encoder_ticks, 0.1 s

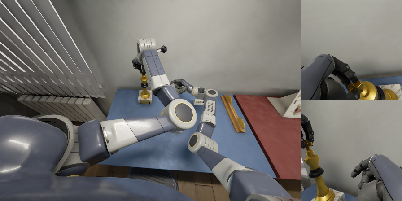R joints -10 41 26 49 64 -77 -39, 611 4 959, -17 85 -50, 84 39 38, 39, tips 15 9 124, 15 84 125, 7 43 74, -10 40 66, -21 39 60. L joints -47 81 73 82 -82 -69 7, 601 207 1063, -1 0 -100, -78 -63 1, 7, tips 14 -35 124, 24 -59 125, 6 -55 123, -10 -40 62, -21 -39 56. Torso joints 623. Base. Head 16 53. Camera 105 19 1475, 57 16 -81, 27 -96 0
1932,2517,2339,2601,2779,1177,1610,39,15,9,124,15,84,125,7,43,74,-10,40,66,-21,39,60,1512,2965,2877,2981,1112,1264,2129,7,14,-35,124,24,-59,125,6,-55,123,-10,-40,62,-21,-39,56,623,0,0,2048,2224,2657

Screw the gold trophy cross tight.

1932,2518,2339,2601,2779,1177,1610,39,15,9,124,15,84,125,7,43,74,-10,40,66,-21,39,59,1547,2987,2909,3032,1301,1248,1750,0,18,-62,113,20,-41,119,5,-46,119,-10,-40,59,-21,-39,54,622,0,0,2048,2224,2656
